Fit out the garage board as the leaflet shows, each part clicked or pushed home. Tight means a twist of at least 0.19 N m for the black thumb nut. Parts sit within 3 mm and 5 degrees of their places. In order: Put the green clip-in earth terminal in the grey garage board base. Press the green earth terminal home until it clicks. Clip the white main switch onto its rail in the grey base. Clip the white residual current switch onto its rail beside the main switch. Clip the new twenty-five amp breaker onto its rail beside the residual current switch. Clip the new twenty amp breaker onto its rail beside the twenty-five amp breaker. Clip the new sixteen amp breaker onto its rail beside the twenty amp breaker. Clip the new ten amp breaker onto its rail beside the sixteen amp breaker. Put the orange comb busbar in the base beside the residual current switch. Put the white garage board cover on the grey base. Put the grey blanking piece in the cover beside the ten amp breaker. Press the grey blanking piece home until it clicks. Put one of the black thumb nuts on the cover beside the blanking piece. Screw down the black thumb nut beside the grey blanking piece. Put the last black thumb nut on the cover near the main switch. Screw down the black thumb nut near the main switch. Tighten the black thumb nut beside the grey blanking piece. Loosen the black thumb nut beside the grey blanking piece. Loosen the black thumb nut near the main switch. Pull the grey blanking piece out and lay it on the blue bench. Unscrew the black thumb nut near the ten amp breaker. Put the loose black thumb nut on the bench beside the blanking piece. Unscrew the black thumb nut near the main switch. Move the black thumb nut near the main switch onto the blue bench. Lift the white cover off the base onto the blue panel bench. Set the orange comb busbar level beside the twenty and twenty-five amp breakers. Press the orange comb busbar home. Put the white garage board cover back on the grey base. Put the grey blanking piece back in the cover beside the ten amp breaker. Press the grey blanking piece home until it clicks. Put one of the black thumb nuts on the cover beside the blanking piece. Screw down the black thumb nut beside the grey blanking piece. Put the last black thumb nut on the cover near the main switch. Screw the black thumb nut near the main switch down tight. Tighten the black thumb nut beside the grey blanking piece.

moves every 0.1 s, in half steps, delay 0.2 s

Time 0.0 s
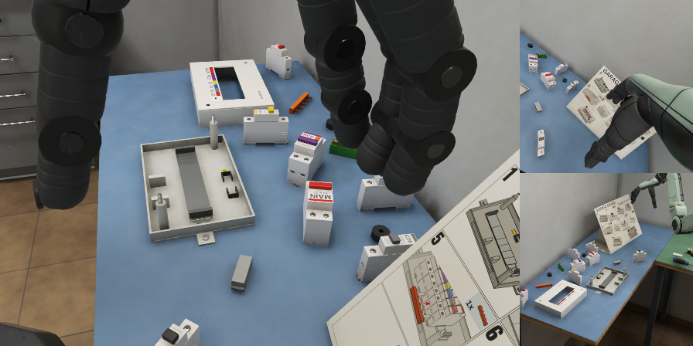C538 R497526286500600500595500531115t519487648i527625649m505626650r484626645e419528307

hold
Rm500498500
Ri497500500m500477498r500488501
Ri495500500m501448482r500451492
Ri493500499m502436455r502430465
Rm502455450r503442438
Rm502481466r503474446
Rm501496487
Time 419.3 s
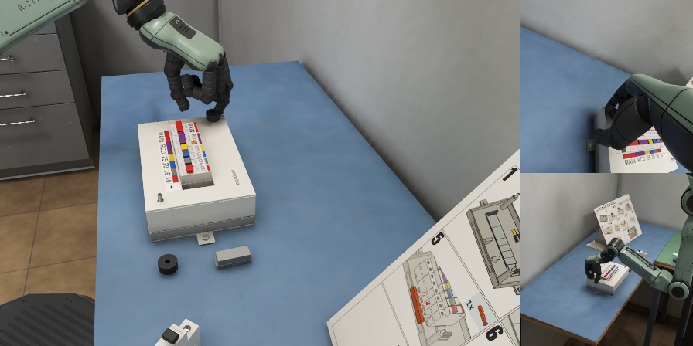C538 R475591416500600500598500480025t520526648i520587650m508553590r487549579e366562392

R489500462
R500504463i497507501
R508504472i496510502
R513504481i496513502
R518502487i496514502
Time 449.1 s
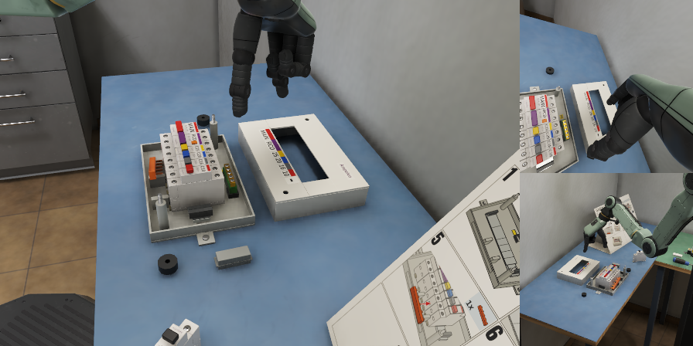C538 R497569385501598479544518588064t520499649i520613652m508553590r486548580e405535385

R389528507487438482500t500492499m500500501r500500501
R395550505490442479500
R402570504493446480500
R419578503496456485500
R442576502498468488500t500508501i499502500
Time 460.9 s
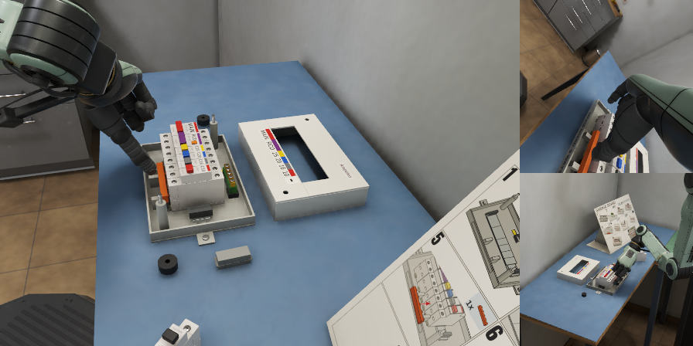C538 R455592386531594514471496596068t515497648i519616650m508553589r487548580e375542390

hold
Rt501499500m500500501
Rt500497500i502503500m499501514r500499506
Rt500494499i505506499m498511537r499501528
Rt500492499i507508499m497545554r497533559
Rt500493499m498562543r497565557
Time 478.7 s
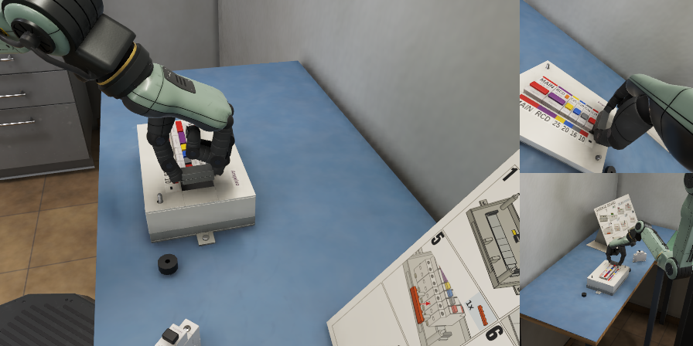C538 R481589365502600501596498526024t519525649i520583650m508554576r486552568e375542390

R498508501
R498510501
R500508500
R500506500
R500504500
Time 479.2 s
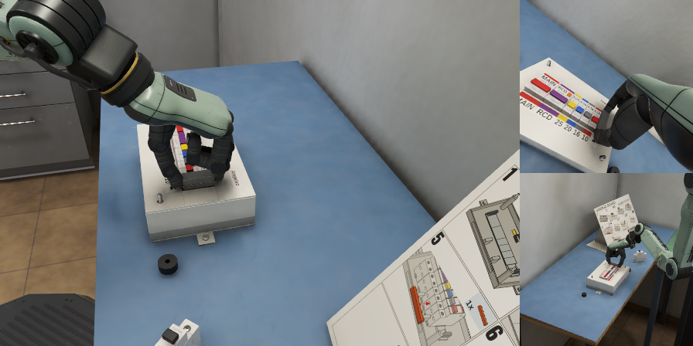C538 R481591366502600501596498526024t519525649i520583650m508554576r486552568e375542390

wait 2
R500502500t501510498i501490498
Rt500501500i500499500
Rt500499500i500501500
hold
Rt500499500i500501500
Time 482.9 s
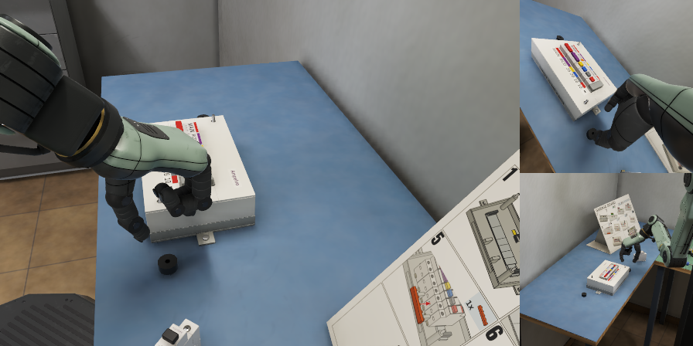C538 R473594341500600501572500569029t519523648i520590650m508552590r486548580e391538373

R500526497
hold
hold
hold
R498514501t500501501i500498500
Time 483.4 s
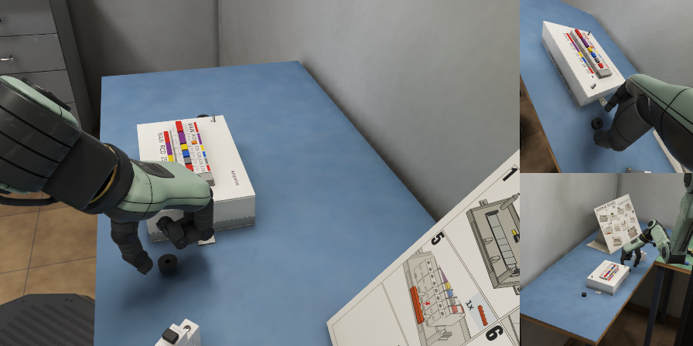C538 R473600339499600500570500572029t519523648i520590650m508552590r486548580e393537371

R498528501500500497500t500505501i500494500
R500528500t500505500
R500524500t500506500i500494500
R500514500t500505500i500494500
R500506500t500504500i501494500
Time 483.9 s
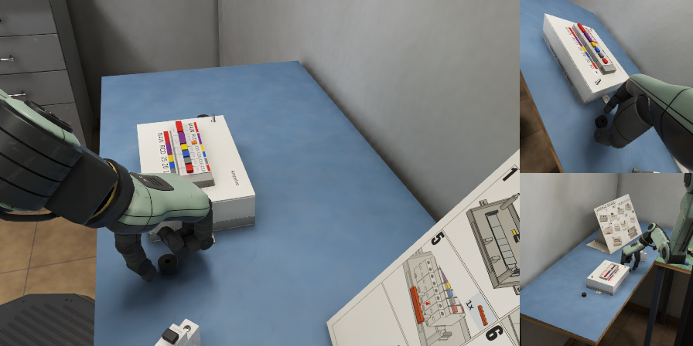C538 R473606339501600500570499572021t519528649i520584650m508552589r486548580e393537371

Rt500505500i501494500
Rt500505500i501494500
Rt500505500i500494500
Rt500505500i501493500
Rt500504498i500495498m500500499r500500499
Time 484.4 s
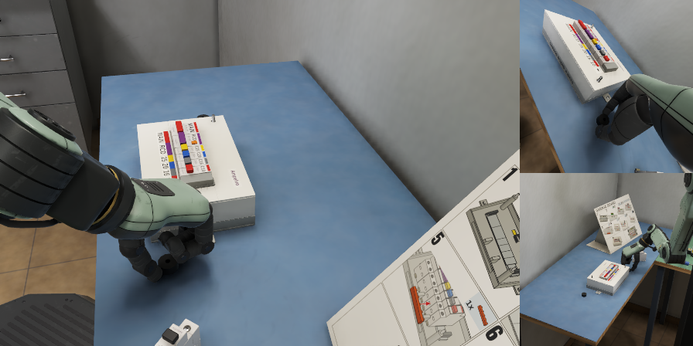C538 R473607339501600500570499572011t520534649i521576651m508552589r486548580e393537371

Rt500509497i501491497m500500497r500500497
Rt501514496i502487495m500500496r500500496
Rm500500496r500500496
R498496501m500500496r500500497
R498486501t502513497m500500496r500500497
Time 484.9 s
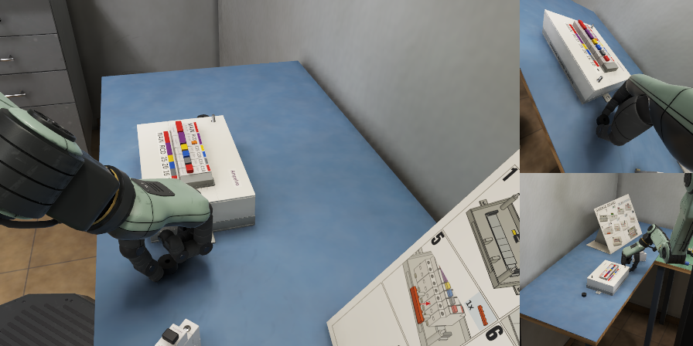C538 R473607339501600500570499572009t519535649i521574650m508553586r486548576e393537371

R498460504t502514497m500500496r500501497
R496434511500496500500
R495414525500488500500m500500496r500501497
R491410539500482500500
R488436554500476503500m500500497r500501497
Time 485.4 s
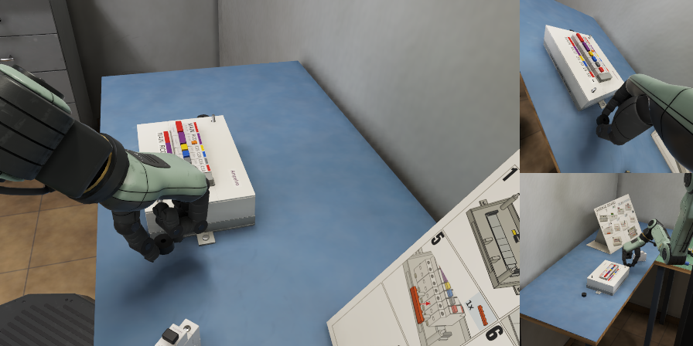C538 R472593342501600500567499574009t519535649i521574650m508553580r486550572e391538373

R486468564501470504500m500501497r500501497
R488498554501474502500
R493514535503484500500
R496512517
hold
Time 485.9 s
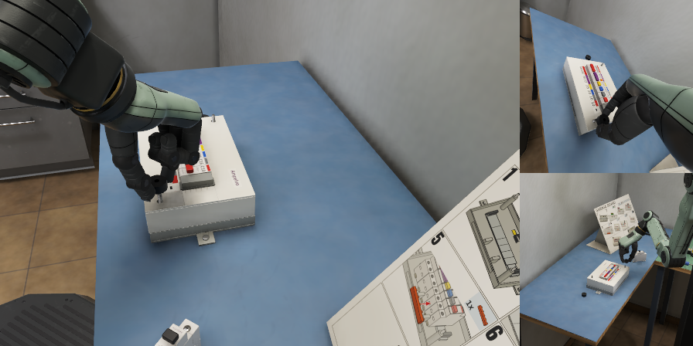C538 R469586355500600499550500587009t519536649i521574650m508554576r486551568e390539377

Rt503513497r500501500
hold
R500502500
R500508500
R500512500
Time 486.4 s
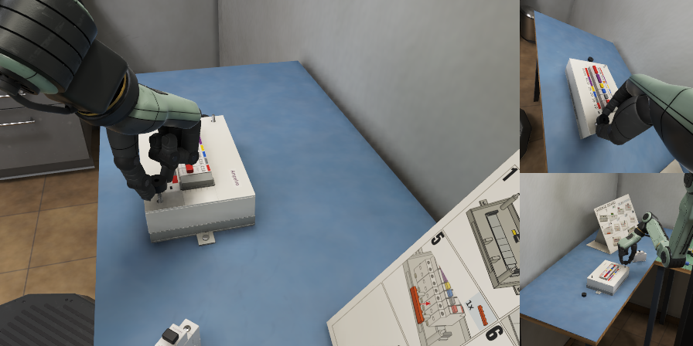C538 R469587356500600500549500587010t520535649i521574650m508554576r486552568e390539378

R503512500
R504510502
R503510503
R498510501
hold
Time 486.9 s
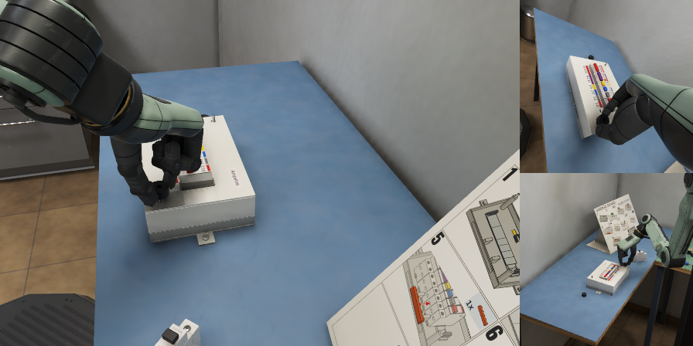C538 R469590356500600500549500587010t520535649i521574650m508554576r486552568e390539378

hold
hold
R500504500
R500508500500504500500
R500506500500528500500
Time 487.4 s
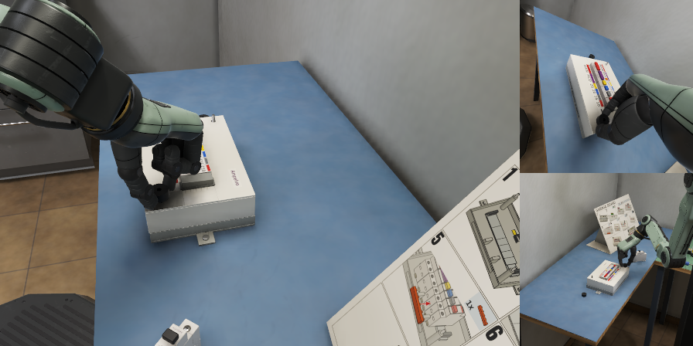C538 R469591356500600500549500587010t520535649i521574650m508554576r486552568e390539378

R500504500500556500500
R500504500500574500500
R500504500500582500500
R500504500499580498500
R500504500499572498500
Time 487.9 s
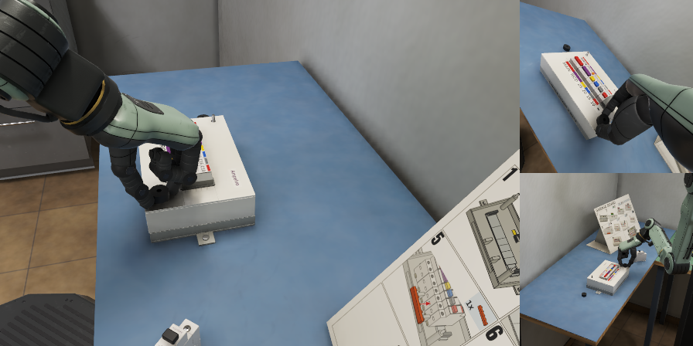C538 R469591356499600501586500551010t519535649i521574650m508554576r486552568e377542387

R500502500499544498500
R501502502499516498500t503514496i501489497
hold
hold
R497502500t503511497i501492498
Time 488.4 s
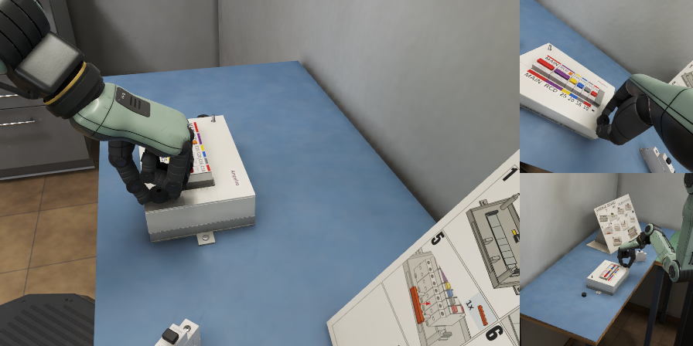C538 R469591356500600500598500519010t519535649i521574650m508554576r486552568e369542393

R492502499t501504499i500497499
R485502497t500499500i500499500
R479502494i500499499
R480502485t500497501
R482502476t500497501i501494499
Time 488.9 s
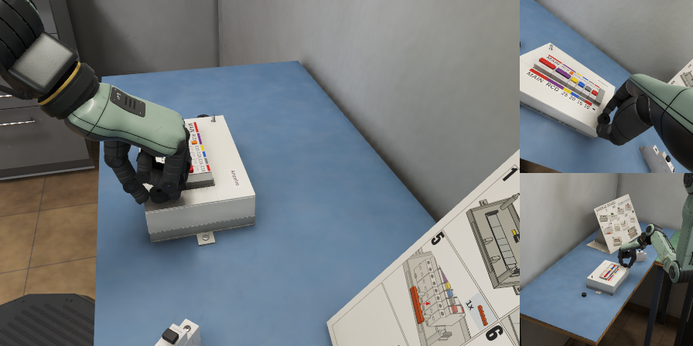C538 R467591356501600500598499519013t519536648i520582651m508554576r486552568e368542394

R484502474t500496500i501493498
R482502479t500494500i501494498m500499503r500499503
R481502487t500493500i500497498m500498508r500498507
R479500497t500496500i500500499m500498509r500497508
R480498504t501498500m500498506r500498507
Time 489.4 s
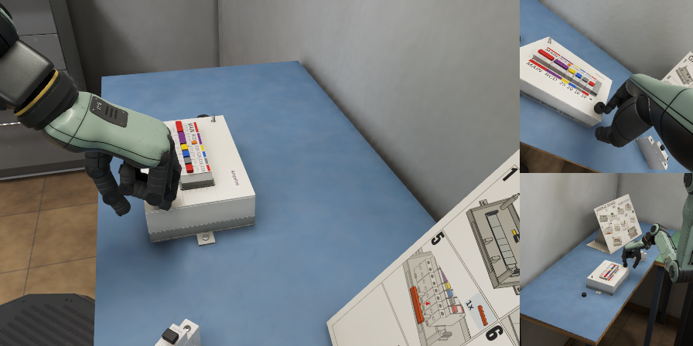C538 R463591350500600500598500519020t519528649i520583650m508552579r486550571e368542394

R482500513m500499504r500499505
R484502521m500500503
R484502531r500500502
R490500537m500501502
R495500546m500501502
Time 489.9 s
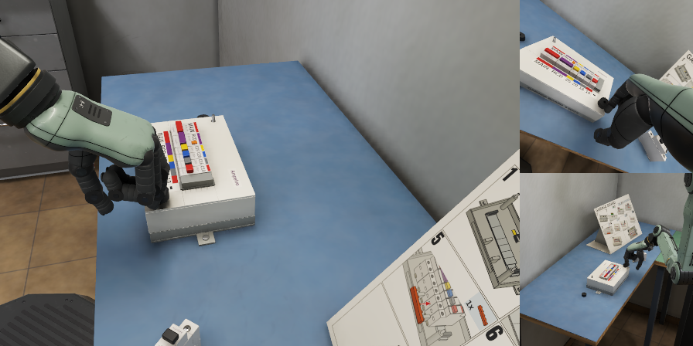C538 R459591351501600499599499516023t520527649i519587650m508551587r486548579e364542397

R499502555i501495500
R503502560i501494500m500501502
R507506562i501498500
R519504547i499510502
R525504508i499513502
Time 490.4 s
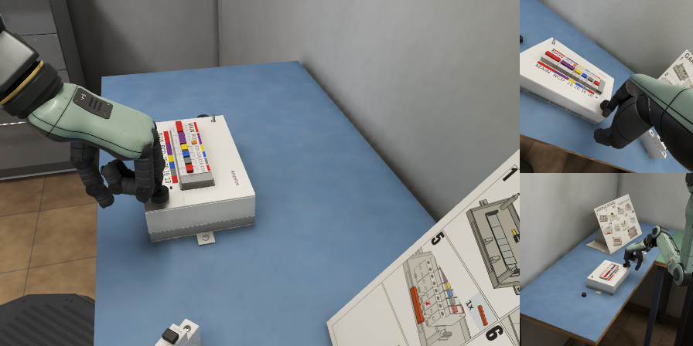C538 R460591358501600500599500516017t520527649i521573648m508552590r486548580e361542399

R523502481i499506501
R516498469i499503500
R507498471
R502498475
R498500476i500494500
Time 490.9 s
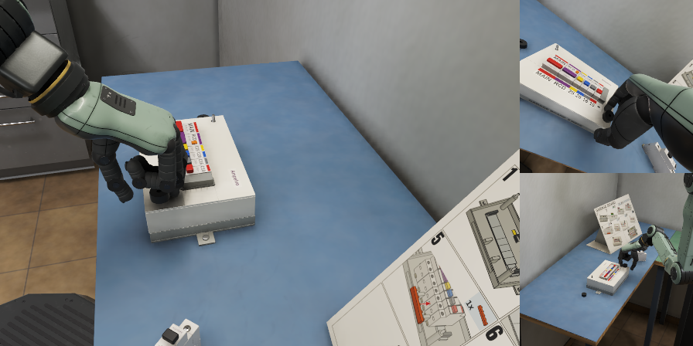C538 R465591355500600500598500519026t520526649i520591650m508552590r486548580e366542395

R492500475i500493499
R489500478i500492499
R484500487i500493499
R480500498
R482498507i499500500
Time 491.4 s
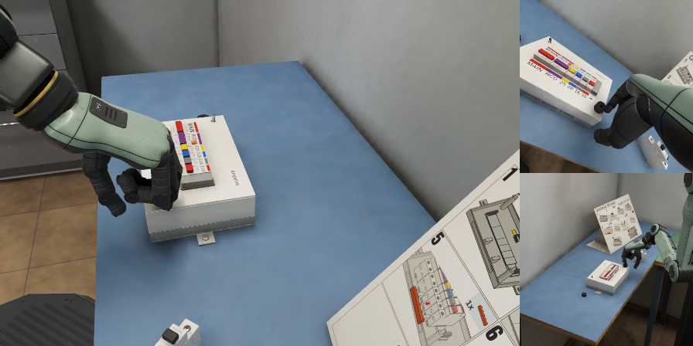C538 R463591350500600500598500519023t520526649i520584650m508552590r486548580e368542394

R483500514
R484502521
R484502531i500498500
R488502542i501497500
R494504549
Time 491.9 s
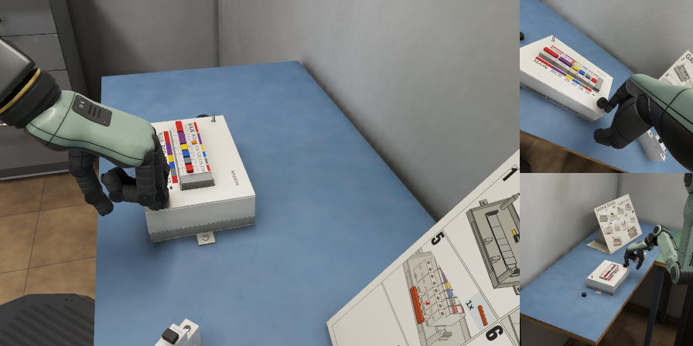C538 R459591350501600499599499516024t520526649i519586650m508552590r486548580e364542397

R507504546i499506501
R516504528i499510501
R519504510i498510501
R520502499i499507500
R518498493
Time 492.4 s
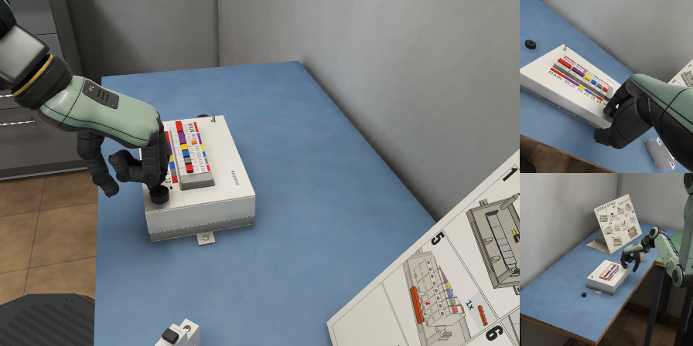C538 R461591360500600500598500519023t520526649i520584650m508552590r486548580e362542398

R517498489i498505501
R517498480
R515500472
R508500470i499498500
R500500472i500496499
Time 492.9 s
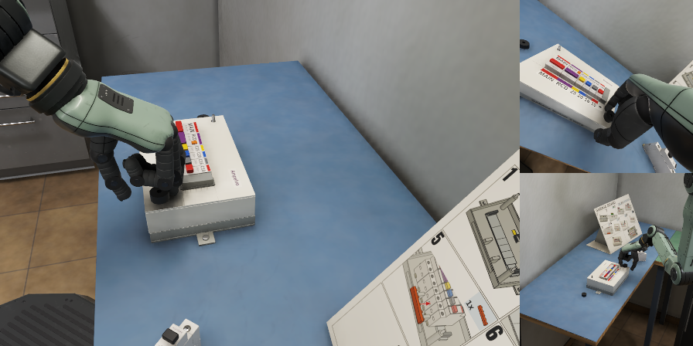C538 R465591356500600500598500519026t520526649i519591651m508552590r486548580e366542395

R492498478i500496499
R487498482i500496499
R485500489i500495499
R485500494i500495499
R481500503
